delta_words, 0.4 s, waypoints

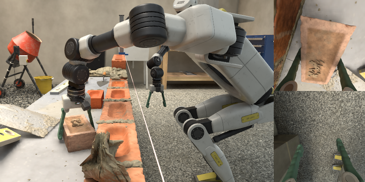R 152 483 1655, 0 100 0, 97 0 24, 124. L -234 363 846, -6 99 14, -91 0 -42, 113. Camera 878, 0 22 98, 100 -1 0

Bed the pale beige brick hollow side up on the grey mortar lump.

R up 1 tipaway 0 L up 28 tipaway 0 close 10
